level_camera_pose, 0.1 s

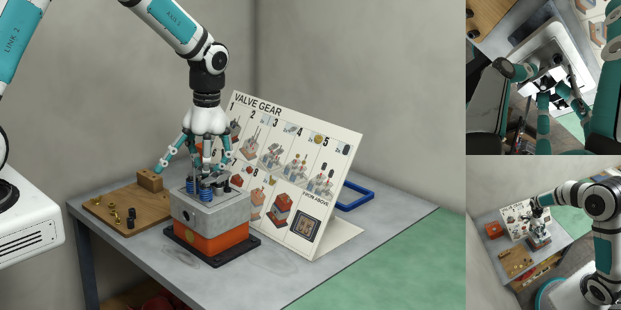R -72 575 1180, -6 100 -4, 66 1 -75, 35, tips 0 -26 147, 100 -33 139, 15 21 147, -15 21 147, -104 -34 137. Base. Camera 755, -1 42 91, 100 1 0
R482644545494600496566501425035t500500500i500500500m500500500r500500500l500500500 B500500500

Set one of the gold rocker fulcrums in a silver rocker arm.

R482643545494600496566501425034t500501500i510497492r501499500l493498494
